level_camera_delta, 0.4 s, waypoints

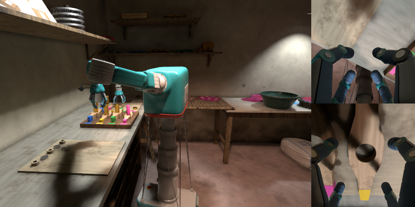R -373 437 1764, 0 100 0, 65 0 -76, 96, tips 0 -55 123, 55 0 123, 0 55 123, -55 0 123. L -332 263 998, 0 100 0, -95 0 30, 42, tips 0 28 123, 27 0 123, 0 -27 123, -27 0 123. Base. Camera 499, 0 25 97, 100 1 0

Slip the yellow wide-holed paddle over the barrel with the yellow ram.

R501503509500500500501t500500500i500500500m500500500r500500500 L500500500500500500501t500500500i500500500m500500500r500500500 B500500500
